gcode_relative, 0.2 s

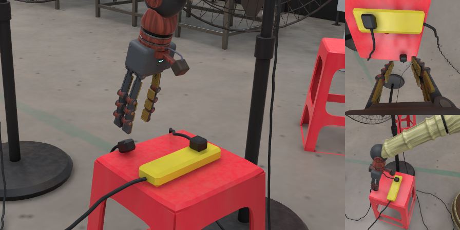R 915 125 557, 26 0 -96, -2 100 0, 57. Camera 211 810 962, 61 -70 -38, -74 -67 5

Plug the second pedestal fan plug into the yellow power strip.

G91 G1 X5.5 Y2.7 Z-7.4 A0.2 B0.3 C0.4 S56.8
